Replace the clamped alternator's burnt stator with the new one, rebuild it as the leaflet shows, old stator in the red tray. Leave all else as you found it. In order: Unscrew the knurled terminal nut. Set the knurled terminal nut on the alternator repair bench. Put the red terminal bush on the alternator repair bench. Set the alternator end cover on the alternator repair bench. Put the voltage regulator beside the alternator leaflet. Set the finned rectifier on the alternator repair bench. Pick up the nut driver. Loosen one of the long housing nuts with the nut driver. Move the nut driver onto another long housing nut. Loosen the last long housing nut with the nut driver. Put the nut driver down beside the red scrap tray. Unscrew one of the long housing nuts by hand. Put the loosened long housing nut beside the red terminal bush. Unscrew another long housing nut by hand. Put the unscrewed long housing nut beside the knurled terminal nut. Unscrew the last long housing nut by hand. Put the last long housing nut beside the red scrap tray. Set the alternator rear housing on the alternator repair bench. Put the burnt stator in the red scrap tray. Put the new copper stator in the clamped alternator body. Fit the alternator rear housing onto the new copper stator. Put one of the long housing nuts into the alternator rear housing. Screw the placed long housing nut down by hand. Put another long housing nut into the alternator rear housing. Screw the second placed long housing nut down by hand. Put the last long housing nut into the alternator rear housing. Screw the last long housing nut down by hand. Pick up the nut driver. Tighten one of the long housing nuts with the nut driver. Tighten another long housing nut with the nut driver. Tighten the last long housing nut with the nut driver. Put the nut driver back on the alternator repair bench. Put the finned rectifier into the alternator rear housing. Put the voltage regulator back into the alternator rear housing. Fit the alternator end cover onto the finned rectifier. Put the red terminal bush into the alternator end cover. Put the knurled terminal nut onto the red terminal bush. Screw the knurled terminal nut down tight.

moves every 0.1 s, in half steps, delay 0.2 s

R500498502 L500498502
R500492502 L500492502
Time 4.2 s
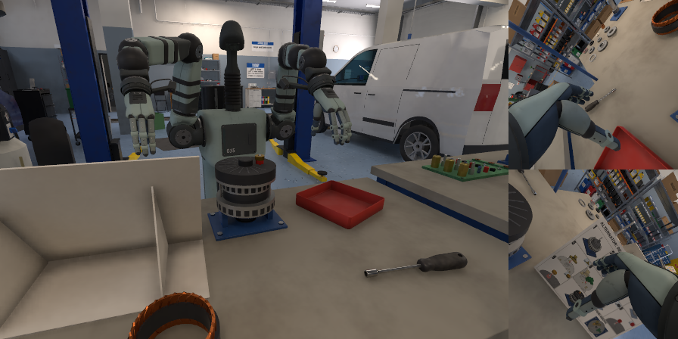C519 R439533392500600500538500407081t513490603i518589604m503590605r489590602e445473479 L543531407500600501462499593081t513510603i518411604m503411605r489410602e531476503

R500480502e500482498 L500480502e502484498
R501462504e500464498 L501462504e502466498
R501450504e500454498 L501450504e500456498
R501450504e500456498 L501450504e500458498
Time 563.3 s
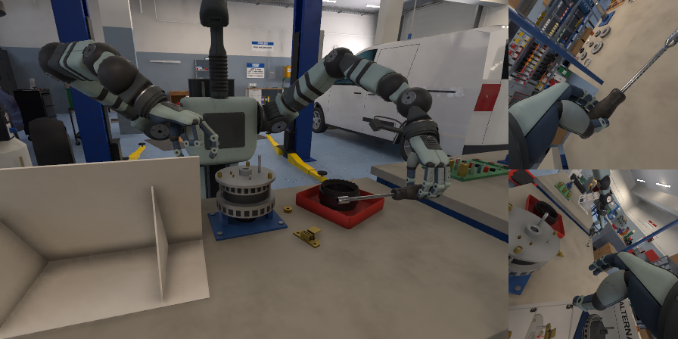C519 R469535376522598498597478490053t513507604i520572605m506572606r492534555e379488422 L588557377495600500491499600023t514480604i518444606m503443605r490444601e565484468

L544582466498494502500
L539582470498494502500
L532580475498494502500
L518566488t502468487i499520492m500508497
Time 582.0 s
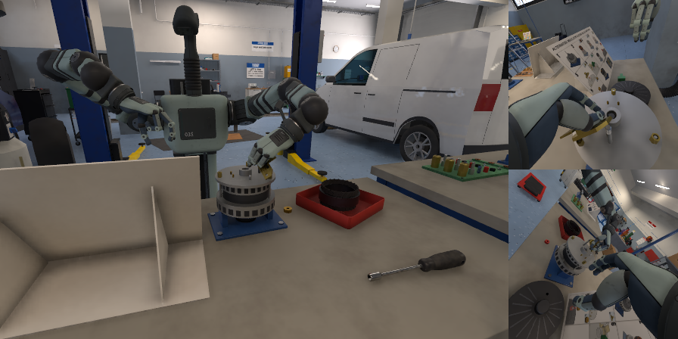C519 R437535414522598498597478489053t513507604i520572605m506572606r492534555e347488461 L497549408451580536559500581000t515466602i514454605m505463555r492465549e530506485

L494464493t501488495i502511495m500500499r500499499
L495470495t499505502i499496502m500500506r500501506
L498482498t499503502i499498502
hold
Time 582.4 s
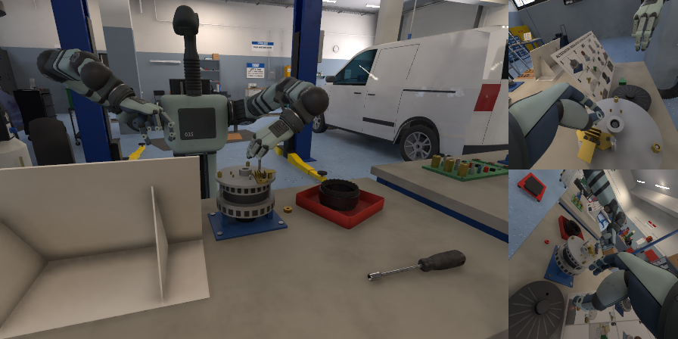C519 R437535414522598498597478489053t513507604i520572605m506572606r492534555e347488461 L497544407451580535559500581000t514465602i514457604m505463556r492465550e528505484

Lt499499501i500503500m500500502
Lt499497500
Lt499496500
Lt500496498i501506498m500500499r500500499
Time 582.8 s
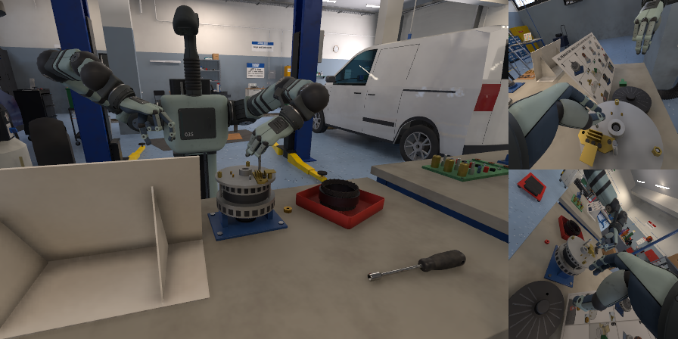C519 R437535414522598498597478489053t513507604i520572605m506572606r492534555e347488461 L496542406451580535559500581000t513468604i514455606m505463562r492466556e527505483

L501498504500498502500t501495498i501507498
L507500503500492502500t501502499i500499500
L515502501501484504500t500512501i498487501
L520502500503476504500t500517500i498481500m500500501r500500501
L525502501503470505500t500515500i499481500
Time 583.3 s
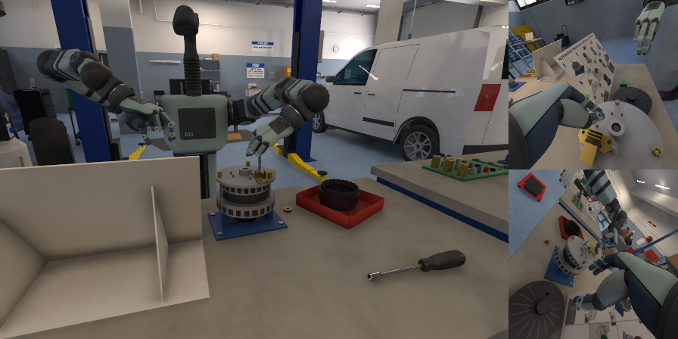C519 R437535414522598498597478489053t513507604i520572605m506572606r492534555e347488461 L497542406449579535557500582000t513466604i514457606m505463562r492466555e528505484

L527502501503468505500t500508500i500490498
L527504501502466508500
L525506501502466508500
R500500502 L523508503502466508500
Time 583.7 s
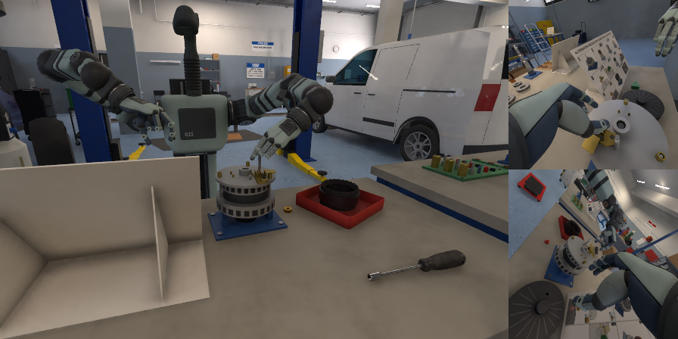C519 R437535414522598498597478489053t513507604i520572605m506572606r492534555e347488461 L501542405442577527542500591017t513482604i513440606m505463562r492466556e533502489

L522512506501466506500
L520512508501468506500
L518512509501470506500
L516512507499472506500
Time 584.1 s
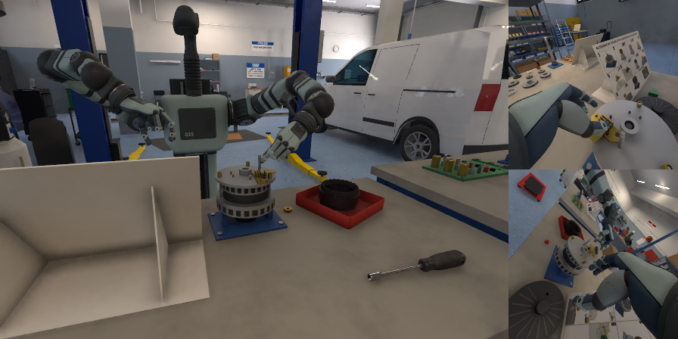C519 R437535414522598498597478489053t513507604i520572605m506572606r492534555e347488461 L506544404433573512518500598020t513483605i513438605m505463563r492466556e539500497

L511508506499478504500
L505504505500486502500
hold
L500500502
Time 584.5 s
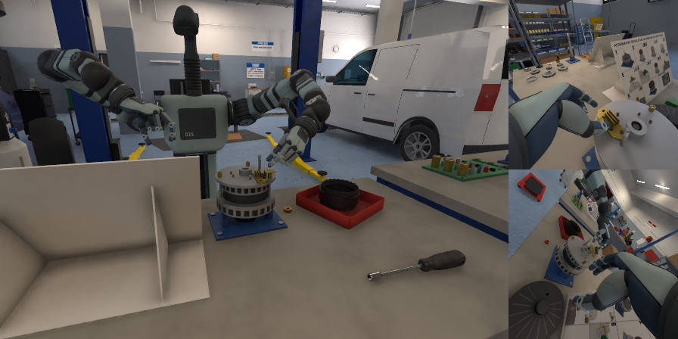C519 R437535414522598498597478489053t513507604i520572605m506572606r492534555e347488461 L509547405429570497495500600020t513483605i513438605m505463563r492466556e543499503

hold
hold
hold
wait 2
L496498503
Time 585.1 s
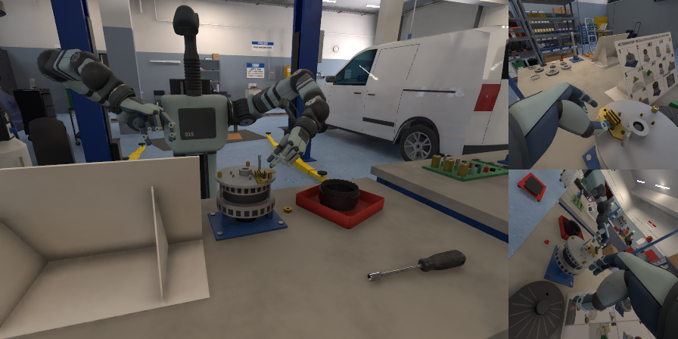C519 R437535414522598498597478489053t513507604i520572605m506572606r492534555e347488461 L510547405429570495493500600020t513483605i513438605m505463563r492466556e544498504

hold
hold
L498498502
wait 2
L490506500
L477516499
L471522500
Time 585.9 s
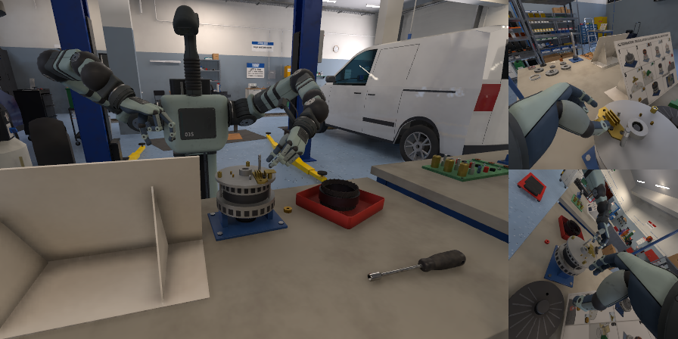C519 R437535414522598498597478489053t513507604i520572605m506572606r492534555e347488461 L509547405429570495493500600020t513483605i513438605m505463563r492466556e543498504

L476520501
L480518500
L484514501
L488510502
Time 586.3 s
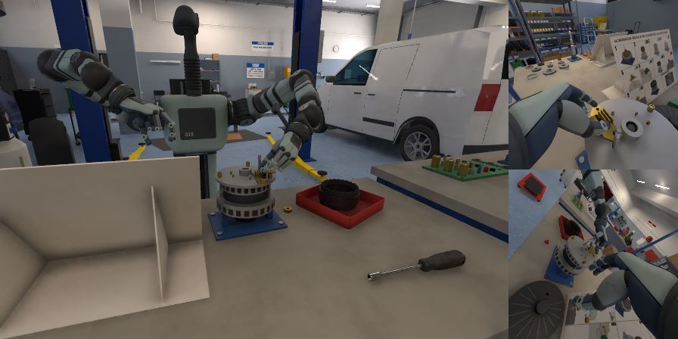C519 R437535414522598498597478489053t513507604i520572605m506572606r492534555e347488461 L505551405429570495493500600020t513483605i513438605m505463563r492466556e543499502

hold
hold
Lt500498500i500501500
Lt500494500i500504500
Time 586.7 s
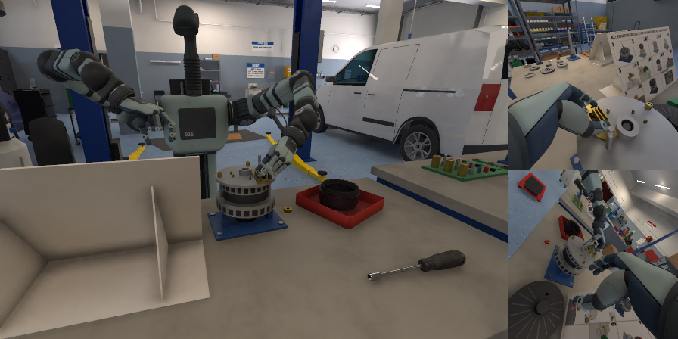C519 R437535414522598498597478489053t513507604i520572605m506572606r492534555e347488461 L502554405429570495493500600020t513483605i513438605m505463563r492466556e542500501

Lt500494500i500505500
Lt500494500i500505500
Lt500496499i500504499
Lt500490497i501510497m500500498r500500498
Lt501484495i502515495m500500497
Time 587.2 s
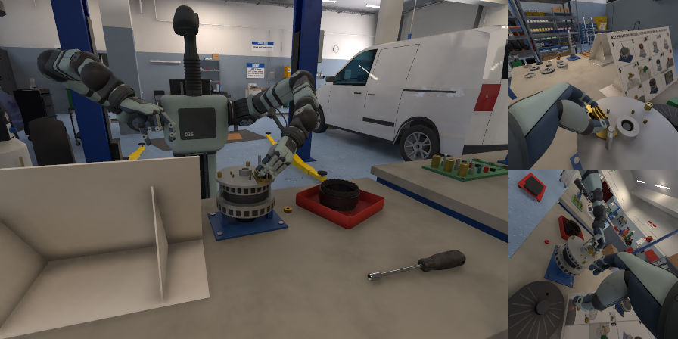C519 R437535414522598498597478489053t513507604i520572605m506572606r492534555e347488461 L502553405429570495493500600015t513480605i513440606m505463563r492466556e542500501

Li502515496r500500497
Lt501484495i502515496m500500497
Lt501484496r500500498
Lm500500497r500500498
Lr500500498
